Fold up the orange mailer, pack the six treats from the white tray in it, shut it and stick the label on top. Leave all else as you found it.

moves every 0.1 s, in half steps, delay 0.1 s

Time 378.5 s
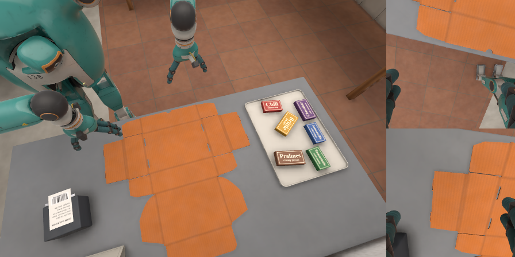C567 R410651306499600499590501544126t500425646i512574647m488574647e336597294 L488642371500600499410500457126t500575645i512426647m488426647e478577446

hold
R500512500502500500500e502520498 L500510500502500500500e500498496
R500534502504500502500e504558490 L500530500504500502500e502508490
R498554504e509588480 L498550498504500502500e508548492
R500554502502500502500e509594476 L500554496e510588498
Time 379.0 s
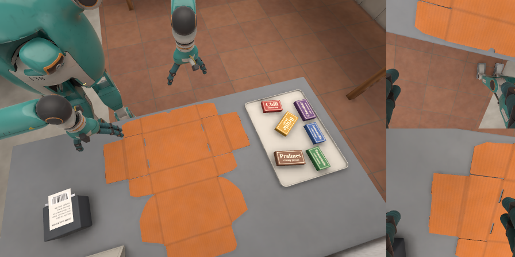C567 R409657307498600502590501544126t500425646i512574647m488574647e337603294 L488647372499600502410500457126t500575645i512426647m488426647e479578445

R500542498498500500500e509584478 L502546500e506608508
R502534498e509574482 L502536502e502608508
R502522498496500498500e511564485 L500524500496500498500e500596504
R502506496496500498500e513548489 Le500574502
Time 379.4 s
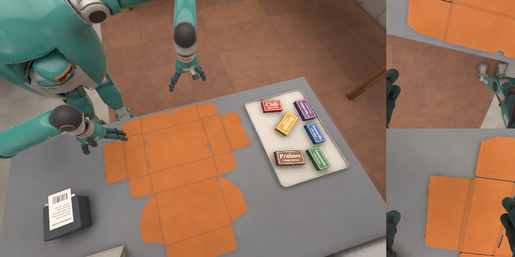C567 R410667307499600501590501544126t500425646i512574647m488574647e339622289 L488657372499600501410500457126t500575645i512426647m488426647e480599445

R500494498e508520496 L500498498498500498500
hold
L500500500
hold
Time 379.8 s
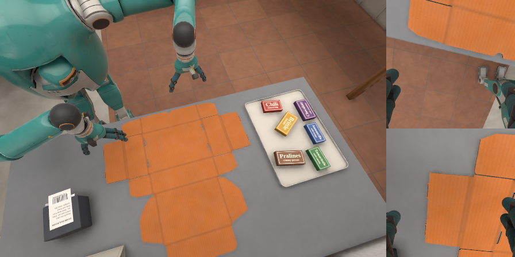C567 R410666307500600499590500544126t500425646i512574647m488574647e340628288 L488657371501600499410500457126t500575645i512426647m488426647e480609446

hold
R500502500 B500501500
B499503499
B498507498
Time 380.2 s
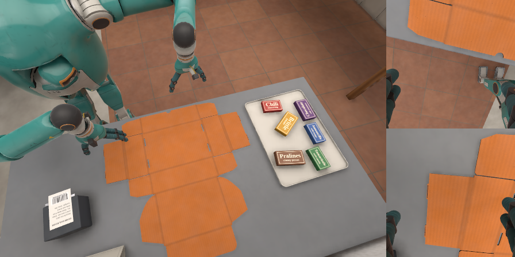C567 R410667307500600500590501544126t500425646i512574647m488574647e340628288 L488657371501600500410500457126t500575645i512426647m488426647e480609446

B496511497
B495515496
B494518494
B494521493
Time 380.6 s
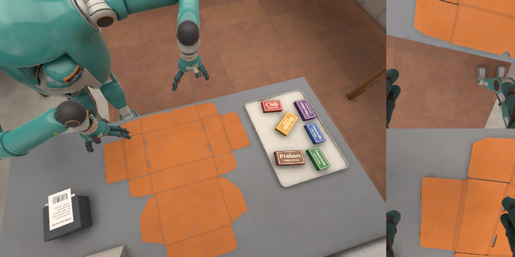C567 R413667310500600500590500543126t500425646i512574647m488574647e343628291 L492657374501600500409500458126t500575645i512426647m488426647e484609448

B493524493
B491527493
B490530491
B490532490
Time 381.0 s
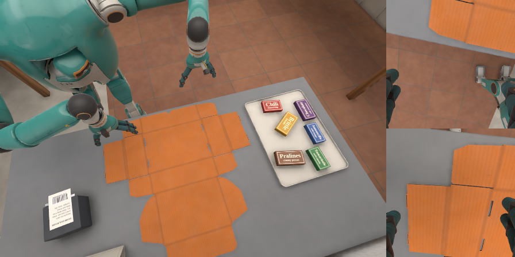C567 R419667316500600500591500541126t500425646i512574647m488574647e349628299 L500657378501600500408500460126t500575645i512426647m488426647e493609452

B490534490
B489535490
B489537489
B488538489
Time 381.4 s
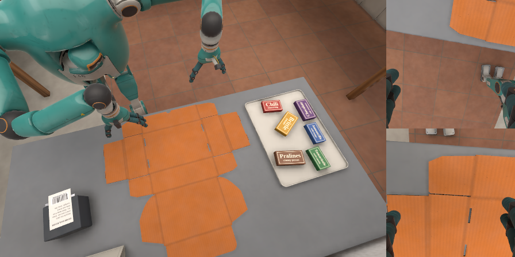C567 R429667325499600500592501538126t500425646i512574647m488574647e357628309 L511657384501600500407500463126t500575645i512426647m488426647e506609458

B488538489
B488538489
B488538489
B488537489
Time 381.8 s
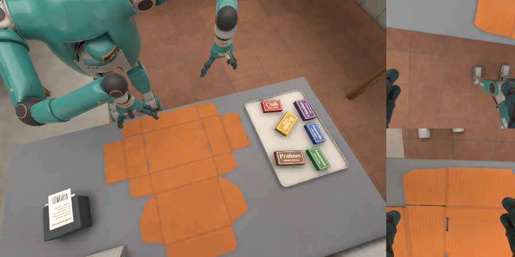C567 R439667334499600500594501535126t500425646i512574647m488574647e367628321 L524657391500600500406500466126t500575645i512426647m488426647e521609464

B489537489
B489536489
B490534490
B490531491
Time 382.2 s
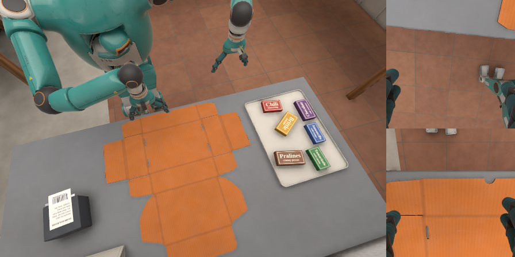C567 R449667342499600500595501532126t500425646i512574647m488574647e377628332 L536657396500600500405500469126t500575645i512426647m488426647e536609470

B491529491
B491527492
B492525493
B493522494
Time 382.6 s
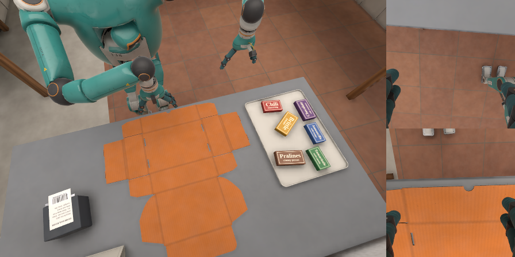C567 R458667349499600500596501529126t500425646i512574647m488574647e385628340 L546657400500600500404500472126t500575645i512426647m488426647e548609474

B495518495
B496514496
B497511496
B497507497
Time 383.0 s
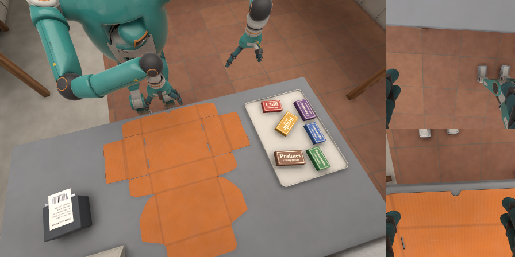C567 R463667352499600500596501528126t500425646i512574647m488574647e391628346 L552657403500600499404500473126t500575645i512426647m488426647e555609477

B498504499
hold
hold
Rt500501500i500499500m500499500 Lt500499500i500501500m500501500
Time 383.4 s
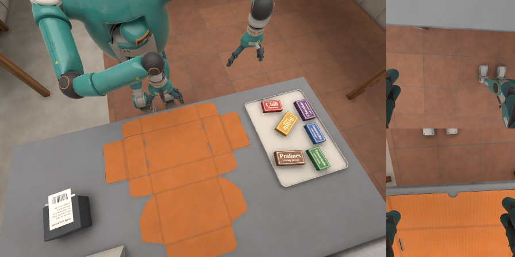C567 R464667353499600500596501528126t500425646i512574647m488574647e392628347 L553657403500600499404500473126t500575645i512426647m488426647e557609478

R500494500t500509500i500491500m500491500 L500494500t500491500i500509500m500509500
R500488500t500512500i500488500m500488500e498484494 L500490500t500488500i500512500m500512500
Rt500511499i500489499m500489499e498482494 L500492500t500489500i500511500m500511500
R500498500t500508499i500490499m500490499 Lt500492500i500511500m500511500
